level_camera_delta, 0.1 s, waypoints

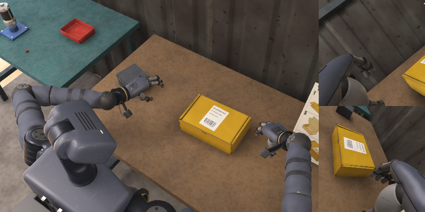R 276 1196 781, -6 99 16, -32 -17 93, 76, tips 15 1 124, 21 92 126, 4 92 126, -13 93 122, -27 90 109. L -125 1178 1050, 53 77 36, -63 64 -44, 57, tips 15 -10 124, 24 -83 126, 7 -83 125, -10 -40 66, -21 -39 60. Base. Camera 1370, -7 77 64, 100 9 0

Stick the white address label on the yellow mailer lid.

done
